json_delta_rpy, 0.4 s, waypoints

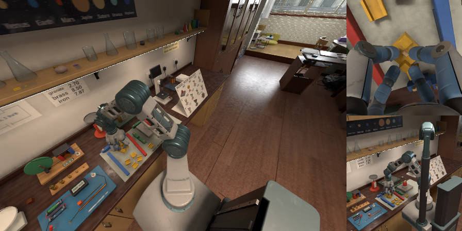R 521 50 76, -1 0 -100, 89 45 -1, 29, tips 0 -24 158, 23 0 157, 0 23 157, -23 0 157. Base. Camera -5 104 778, 47 -51 -72, -74 -68 0

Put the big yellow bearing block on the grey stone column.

{"arm": {"position": {"x": 0.3, "y": 2.9, "z": -24.4}, "rotation": {"roll": 0.0, "pitch": -0.1, "yaw": 0.0}, "thumb": {"thumb_x": 0.0, "thumb_y": -0.2, "thumb_z": 0.1}, "index": {"index_x": 0.4, "index_y": 0.0, "index_z": 0.1}, "middle": {"middle_x": 0.0, "middle_y": 0.3, "middle_z": 0.1}, "ring": {"ring_x": -0.4, "ring_y": 0.0, "ring_z": 0.1}}}
